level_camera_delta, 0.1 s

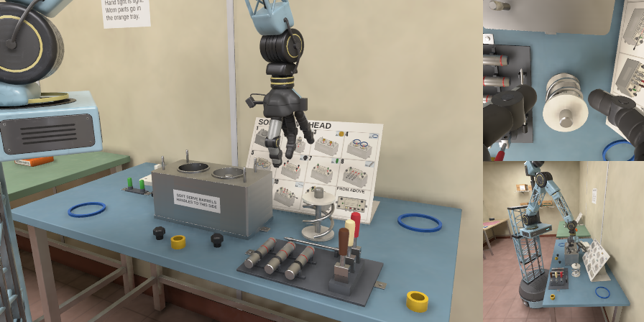R 105 266 1028, 2 100 3, 49 -4 87, 52, tips 0 -40 175, 30 124 157, 0 36 178, -30 125 157. Base. Camera 486, -1 26 96, 100 3 0

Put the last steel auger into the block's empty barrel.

R549514481499500499499t500500500i500500500m500500500r500500500 B500500500
